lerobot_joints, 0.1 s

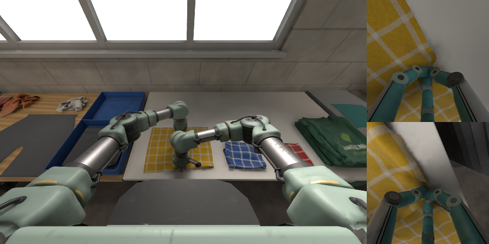R joints 68 11 -105 102 94 -91 1, 359 9 835, -7 0 -100, -52 86 4, 3, tips 0 -12 146, 2 3 146, -12 7 146. L joints 67 4 -90 54 84 -81 -101, 616 18 838, 21 1 -98, 98 1 21, 0, tips 0 5 147, 5 -3 147, -5 -4 148. Torso joints 469. Base. Head 0 49. Camera 105 0 1502, 66 0 -75, 0 -100 0
{"right_j1.pos": 67.6, "right_j2.pos": 11.4, "right_j3.pos": -104.8, "right_j4.pos": 101.8, "right_j5.pos": 94.5, "right_j6.pos": -91.0, "right_j7.pos": 1.4, "right_grip.pos": 2, "right_thumb_x.pos": 0.0, "right_thumb_y.pos": -11.5, "right_thumb_z.pos": 145.9, "right_index_x.pos": 2.2, "right_index_y.pos": 3.0, "right_index_z.pos": 146.3, "right_middle_x.pos": -11.9, "right_middle_y.pos": 7.2, "right_middle_z.pos": 146.0, "left_j1.pos": 66.8, "left_j2.pos": 3.8, "left_j3.pos": -89.6, "left_j4.pos": 53.8, "left_j5.pos": 84.4, "left_j6.pos": -81.3, "left_j7.pos": -100.7, "left_grip.pos": 0, "left_thumb_x.pos": 0.0, "left_thumb_y.pos": 4.8, "left_thumb_z.pos": 147.2, "left_index_x.pos": 5.0, "left_index_y.pos": -2.9, "left_index_z.pos": 146.5, "left_middle_x.pos": -4.7, "left_middle_y.pos": -3.9, "left_middle_z.pos": 148.5, "t1.pos": 469.1, "forward.pos": 0.0, "left.pos": 0.0, "turn_left.pos": 0.0, "pan.pos": 0.0, "tilt.pos": 48.6}

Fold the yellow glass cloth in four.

{"right_j1.pos": 67.9, "right_j2.pos": 11.4, "right_j3.pos": -104.8, "right_j4.pos": 102.1, "right_j5.pos": 94.9, "right_j6.pos": -91.2, "right_j7.pos": 1.7, "right_grip.pos": 15, "right_thumb_x.pos": 0.0, "right_thumb_y.pos": 10.1, "right_thumb_z.pos": 132.2, "right_index_x.pos": -24.2, "right_index_y.pos": -14.1, "right_index_z.pos": 121.7, "right_middle_x.pos": 15.4, "right_middle_y.pos": -9.4, "right_middle_z.pos": 125.3, "left_j1.pos": 67.0, "left_j2.pos": 4.1, "left_j3.pos": -89.6, "left_j4.pos": 54.5, "left_j5.pos": 84.6, "left_j6.pos": -81.7, "left_j7.pos": -100.2, "left_grip.pos": 26, "left_thumb_x.pos": 0.0, "left_thumb_y.pos": -20.8, "left_thumb_z.pos": 129.7, "left_index_x.pos": -23.5, "left_index_y.pos": 13.7, "left_index_z.pos": 122.3, "left_middle_x.pos": 27.3, "left_middle_y.pos": 15.8, "left_middle_z.pos": 119.5, "t1.pos": 469.0, "forward.pos": 0.0, "left.pos": 0.1, "turn_left.pos": 0.0, "pan.pos": 0.0, "tilt.pos": 48.6}
